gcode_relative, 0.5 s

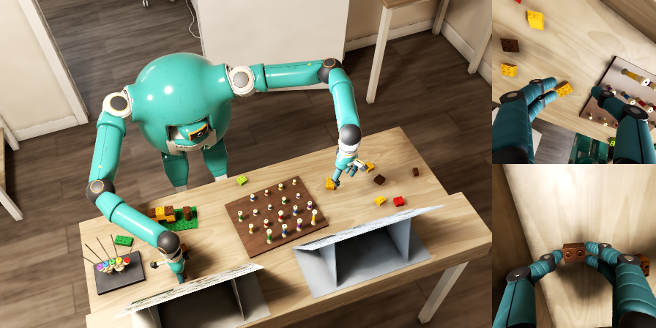R 616 -156 777, 0 0 -100, -100 -3 0, 33, tips 0 -25 145, 12 24 146, -12 25 146. L 483 493 909, 1 0 -100, 48 -88 0, 52, tips 0 35 146, 12 -34 147, -12 -34 147. Base. Camera 1414 -35 2362, -60 11 -79, 26 96 -6

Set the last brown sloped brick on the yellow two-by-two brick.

T1 G91 G1 X0.0 Y0.0 Z0.0 A0.0 B0.0 C0.0 S13.4
T1 M100 (thumb) 0.0 10.3 -3.9
T1 M100 (index) 0.0 -5.3 -2.1
T1 M100 (middle) 0.0 -7.7 -2.3
T2 G91 G1 X0.0 Y0.0 Z0.0 A0.0 B0.0 C0.0 S51.8
